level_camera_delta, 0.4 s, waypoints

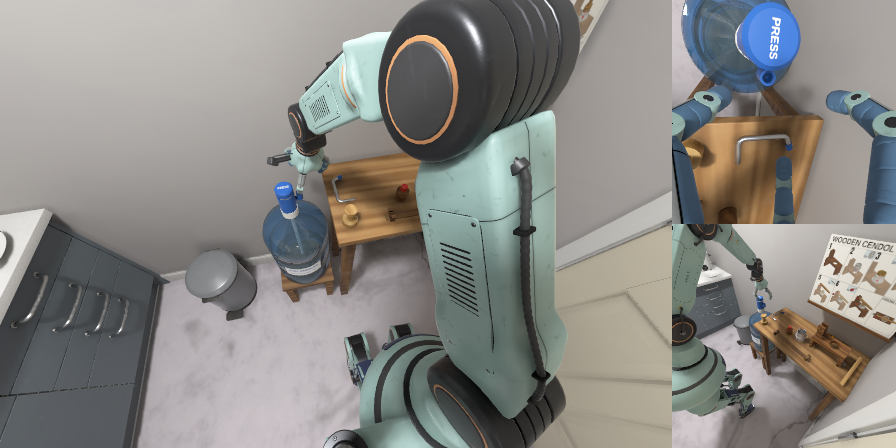R -96 541 498, -18 94 28, 18 -25 95, 91, tips 0 -59 147, 44 25 147, -44 25 147. Base. Camera 685, 0 86 51, 100 0 0

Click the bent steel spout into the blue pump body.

R543513512520438480466t500514500i482490486m518490486 B500500500
